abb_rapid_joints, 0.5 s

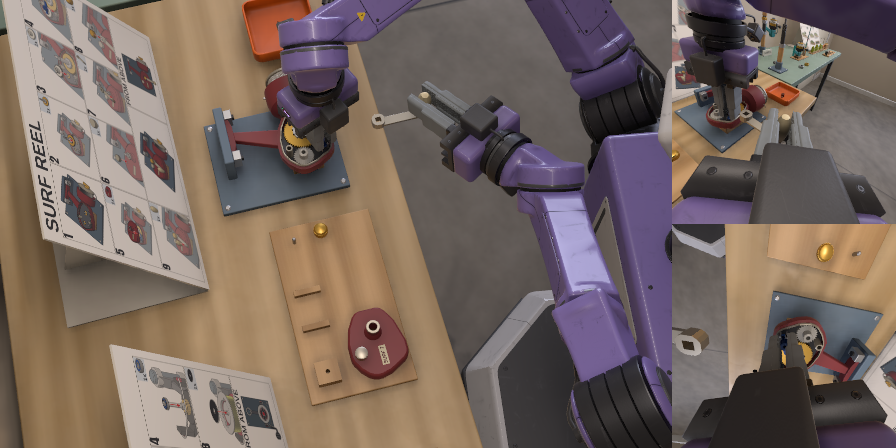R joints 147 42 52 93 91 115 59, 486 -234 75, -1 0 -100, 85 52 0, 10. L joints 151 3 78 118 -124 -50 132, 351 -232 146, 63 -75 -17, -77 -64 0, 16. Torso joints 465. Base. Camera 491 477 1321, -1 -42 -91, -100 8 -3
T_ROB_R: MoveAbsJ [146.7,42.0,51.9,93.2,90.7,115.3,58.6], vmax, fine, tool0;
T_ROB_R: g_MoveTo 10.2;
T_ROB_L: MoveAbsJ [151.3,3.5,77.8,117.8,-124.1,-50.4,132.2], vmax, fine, tool0;
T_ROB_L: g_MoveTo 16.5;
Set_torso [464.7];
Set_base [0.0,0.0,0.0];

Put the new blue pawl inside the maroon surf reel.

T_ROB_R: MoveAbsJ [146.2,42.5,51.9,93.9,90.7,114.4,59.4], vmax, fine, tool0;
T_ROB_R: g_MoveTo 0.3;
T_ROB_L: MoveAbsJ [151.3,3.5,77.8,117.8,-124.2,-50.3,132.2], vmax, fine, tool0;
T_ROB_L: g_MoveTo 0.0;
Set_base [0.1,0.0,0.0];
